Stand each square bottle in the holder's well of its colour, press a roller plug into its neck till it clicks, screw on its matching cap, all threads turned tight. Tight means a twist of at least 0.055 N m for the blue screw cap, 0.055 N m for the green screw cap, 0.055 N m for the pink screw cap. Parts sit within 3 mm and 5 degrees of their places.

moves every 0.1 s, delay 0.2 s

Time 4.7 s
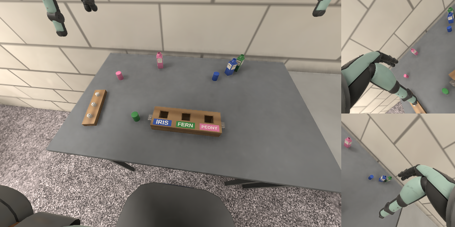C558 R558521319500600500513500599080t513490603i518589604m503590605e611500253 L459523316500600500487500401081t513510603i518411604m503410605e389506273 E508545

hold
hold
hold
R500498498
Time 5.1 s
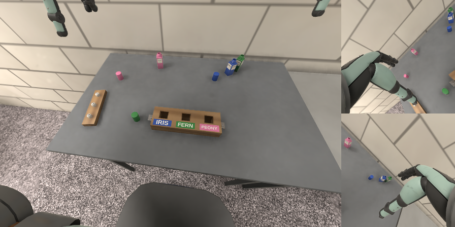C558 R557521319500600500513500599080t513490603i518589604m503590605e611500252 L459523315500600500487500401081t513510603i518411604m503410605e389506272 E508545

hold
Li501500500m501500500
Li502500500
Lm502500500
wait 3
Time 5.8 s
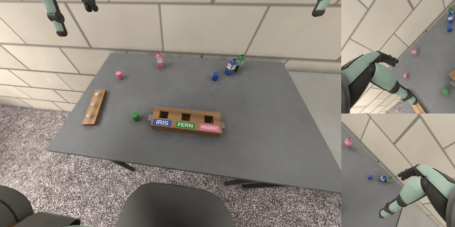C558 R557521319500600500513500599080t513490603i519589604m504590605e611500252 L459523315500600500487500401081t513510603i520411604m505410605e389506272 E508545

hold
hold
hold
Ri501500500m501500500
Ri502500500
Rm502500500
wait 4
L504507509500499500500t500496501i500507501m500504500
L508515520501498500500t500491501i500513501m500510500
L511522530501498500500t500489501i500514501m500512500
